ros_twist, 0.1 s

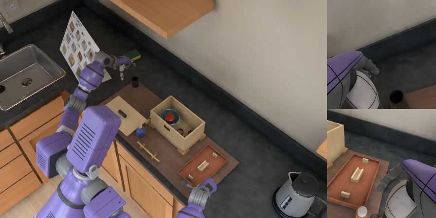R 453 -353 141, 3 34 -94, 100 -8 0, 44, tips 15 17 124, 24 76 125, 6 77 125, -10 40 66. L 685 432 146, 17 -18 -97, -97 -18 -14, 72, tips 15 12 123, 16 -106 123, 6 -44 74, -10 -40 66. Base. Camera -142 -720 1596, 43 44 -79, 72 -69 1

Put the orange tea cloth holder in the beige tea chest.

right_twist: {linear: {x: -0.001, y: 0.027, z: -0.091}, angular: {x: 0.00, y: 0.00, z: 0.00}}
right_gripper: {position: 0.044}
right_thumb: {thumb_x: 0.000, thumb_y: 0.000, thumb_z: 0.000}
right_index: {index_x: 0.000, index_y: 0.000, index_z: 0.000}
right_middle: {middle_x: 0.000, middle_y: 0.000, middle_z: 0.000}
right_ring: {ring_x: 0.000, ring_y: 0.000, ring_z: 0.000}
left_twist: {linear: {x: 0.000, y: 0.000, z: 0.000}, angular: {x: 0.00, y: 0.00, z: 0.00}}
left_gripper: {position: 0.067}
left_thumb: {thumb_x: -0.001, thumb_y: -0.045, thumb_z: 0.012}
left_index: {index_x: -0.011, index_y: 0.039, index_z: 0.011}
left_middle: {middle_x: 0.000, middle_y: 0.000, middle_z: 0.000}
left_ring: {ring_x: 0.000, ring_y: 0.000, ring_z: 0.000}
cmd_vel: {linear: {x: 0.000, y: 0.000}, angular: {z: 0.00}}
